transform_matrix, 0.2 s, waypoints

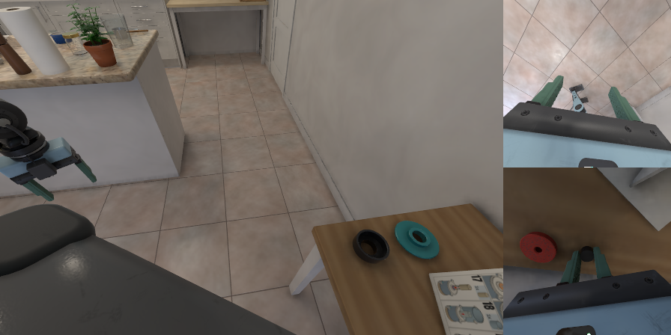R 445 -634 17, 9 -6 -99, 58 81 0, 25. L 299 574 149, 0 0 -100, 87 -50 0, 85. Base. Head 22 48. Camera 192 30 556, 62 25 -74, 37 -93 0
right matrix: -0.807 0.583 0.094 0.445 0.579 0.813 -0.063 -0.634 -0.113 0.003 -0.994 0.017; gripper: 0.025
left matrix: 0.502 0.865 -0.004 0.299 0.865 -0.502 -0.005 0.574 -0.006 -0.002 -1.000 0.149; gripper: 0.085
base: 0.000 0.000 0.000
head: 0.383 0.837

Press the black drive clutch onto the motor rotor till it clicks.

right matrix: -0.807 0.583 0.094 0.442 0.580 0.812 -0.063 -0.631 -0.114 0.004 -0.994 0.054; gripper: 0.000
head: 0.380 0.836
